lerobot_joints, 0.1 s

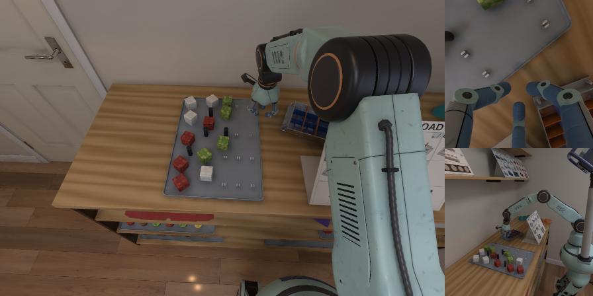R joints -16 45 75 -8 48 83, 622 163 109, 15 -4 -99, 46 -88 11, 25, tips 0 -21 147, 17 10 147, -18 10 147. Torso joints 318. Base. Camera 39 221 698, 55 9 -83, 16 -99 0
{"j1.pos": -16.5, "j2.pos": 45.4, "j3.pos": 74.7, "j4.pos": -7.9, "j5.pos": 48.2, "j6.pos": 83.1, "grip.pos": 18, "thumb_x.pos": 0.0, "thumb_y.pos": -20.8, "thumb_z.pos": 146.7, "index_x.pos": 17.5, "index_y.pos": 10.0, "index_z.pos": 146.5, "middle_x.pos": -17.7, "middle_y.pos": 10.4, "middle_z.pos": 146.5, "t1.pos": 317.8, "forward.pos": 0.0, "left.pos": 0.0, "turn_left.pos": 0.0}

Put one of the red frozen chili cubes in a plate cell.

{"j1.pos": -21.9, "j2.pos": 44.4, "j3.pos": 77.5, "j4.pos": -11.7, "j5.pos": 45.5, "j6.pos": 94.0, "grip.pos": 18, "thumb_x.pos": 0.0, "thumb_y.pos": -20.8, "thumb_z.pos": 146.8, "index_x.pos": 17.5, "index_y.pos": 9.8, "index_z.pos": 146.3, "middle_x.pos": -17.2, "middle_y.pos": 10.3, "middle_z.pos": 146.4, "t1.pos": 317.8, "forward.pos": 0.1, "left.pos": 0.0, "turn_left.pos": 0.0}
